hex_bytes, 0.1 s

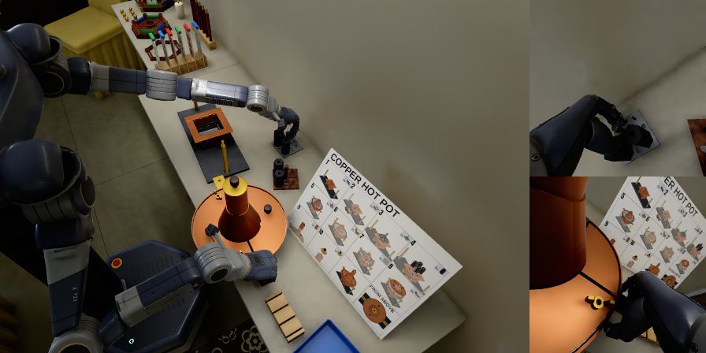R -17 912 378, 2 100 1, 91 -2 41, 37, tips 15 11 124, 15 83 126, 7 43 74, -10 40 66, -22 39 60. L 79 902 901, 0 100 0, -86 0 -51, 11, tips 15 -33 124, 24 -58 125, 6 -60 125, -10 -40 66, -22 -39 60. Base. Camera 1741, 0 79 62, 100 1 0

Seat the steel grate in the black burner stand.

8008008008008008009E3800800800800800800800800800800800800800800800800800800800800800F3B8017F1800801815801800811801800800800800800800800800800
